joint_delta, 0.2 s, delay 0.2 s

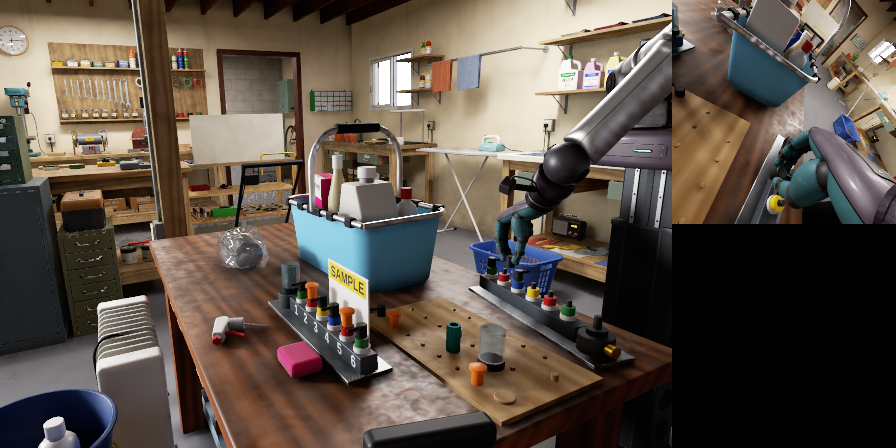R joints -53 71 -43 109 21 35 108, 419 -6 141, 1 0 -100, -19 -98 0, 12, tips 15 33 124, 24 59 125, 7 60 125, -10 41 58, -22 40 52. Torso joints 845. Base. Camera 1165 652 435, -44 -87 -22, -89 45 -3

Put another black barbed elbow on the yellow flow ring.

R453480510540534545561488t501511497i499496498m500494498r499502499l500500500 B500500500
